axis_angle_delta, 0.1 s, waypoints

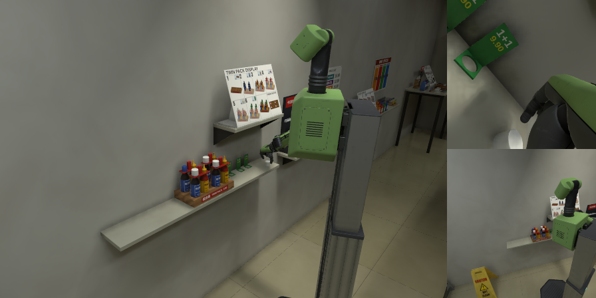R 287 -721 42, -9 -42 -90, 83 -53 16, 33, tips 15 14 124, 15 80 125, 6 44 74, -10 40 66. Base. Camera 81 1209 844, 23 -91 -36, -97 -25 2

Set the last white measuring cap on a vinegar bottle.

position: -0.1 -0.6 -1.4; rotation: -0.73 0.69 0.03 0.1; gripper: 2.5; thumb: 0.0 0.4 0.0; index: 0.0 -0.4 0.0; middle: 0.0 0.0 0.0; ring: 0.0 0.0 0.0
base: 0.0 0.0 0.0
